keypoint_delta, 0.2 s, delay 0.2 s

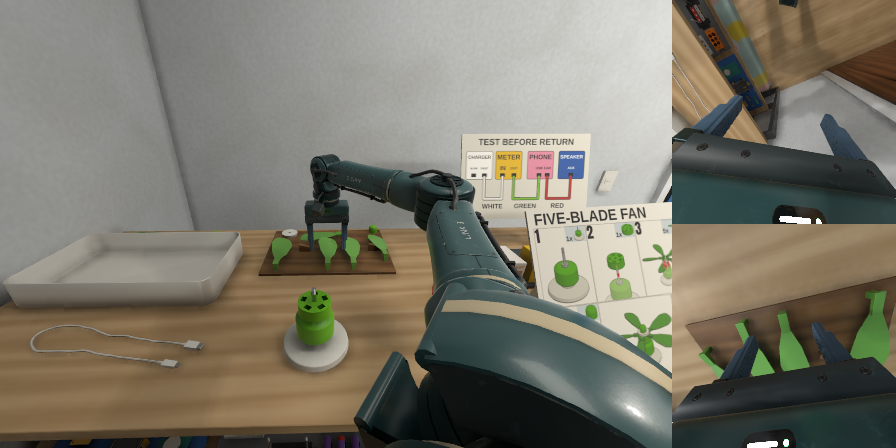R -23 346 631, 1 100 -1, -100 1 -3, 76. L -484 140 10, 0 100 0, -57 0 -82, 110. Base. Head -55 24. Camera 427, 0 41 91, 100 0 0

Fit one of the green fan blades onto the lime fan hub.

R500505499500500502500500502 L500500500 B500500500 E501500
